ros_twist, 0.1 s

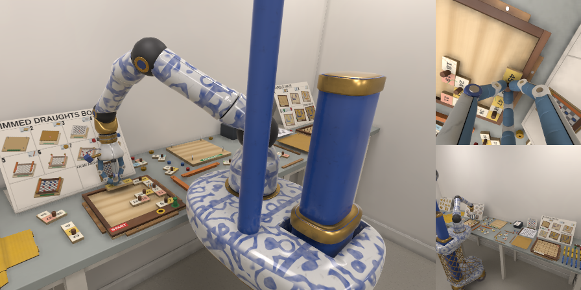R 510 230 46, -10 1 -99, 98 -17 -10, 5, tips 0 -12 145, 9 5 145, -9 5 144. Base. Camera -388 562 542, 68 -64 -36, -67 -74 3

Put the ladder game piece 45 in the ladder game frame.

twist: {linear: {x: -0.003, y: -0.001, z: -0.026}, angular: {x: 0.00, y: 0.00, z: 0.00}}
gripper: {position: 0.008}
thumb: {thumb_x: 0.000, thumb_y: 0.000, thumb_z: 0.000}
index: {index_x: 0.000, index_y: 0.000, index_z: 0.000}
middle: {middle_x: 0.000, middle_y: 0.000, middle_z: 0.000}
cmd_vel: {linear: {x: 0.000, y: 0.000}, angular: {z: 0.00}}
